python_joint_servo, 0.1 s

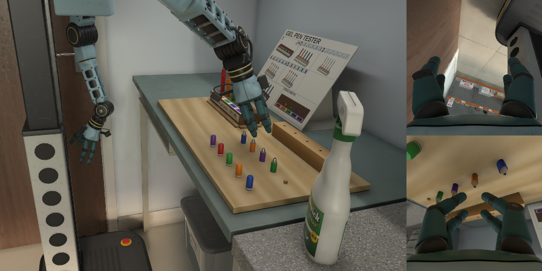R joints 66 84 -101 113 44 -52 -11, 433 -428 1000, 37 -20 -91, 48 88 0, 24, tips 19 -20 131, 19 20 131, -19 20 131, -19 -20 131. L joints -13 22 -51 45 -147 49 -46, -20 283 643, -51 9 -86, 27 -93 -25, 112, tips 19 66 131, 19 -66 131, -19 -66 131, -19 66 131. Torso joints 898. Base. Camera 15 -1149 1323, 32 86 -40, 94 -32 5
right.servo_j([1.160, 1.464, -1.755, 1.972, 0.773, -0.901, -0.198])
right.gripper.move(0.024)
right.move_thumb(0.019, -0.020, 0.131)
right.move_index(0.019, 0.020, 0.131)
right.move_middle(-0.019, 0.020, 0.131)
right.move_ring(-0.019, -0.020, 0.131)
left.servo_j([-0.220, 0.379, -0.884, 0.783, -2.567, 0.851, -0.797])
left.gripper.move(0.112)
left.move_thumb(0.019, 0.066, 0.131)
left.move_index(0.019, -0.066, 0.131)
left.move_middle(-0.019, -0.066, 0.131)
left.move_ring(-0.019, 0.066, 0.131)
torso.move(0.898)
base.move(0.000, 0.000, 0.000)

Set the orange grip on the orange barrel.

right.servo_j([1.136, 1.451, -1.767, 1.950, 0.739, -0.863, -0.181])
right.move_middle(-0.019, 0.019, 0.131)
left.servo_j([-0.220, 0.379, -0.884, 0.781, -2.566, 0.850, -0.798])
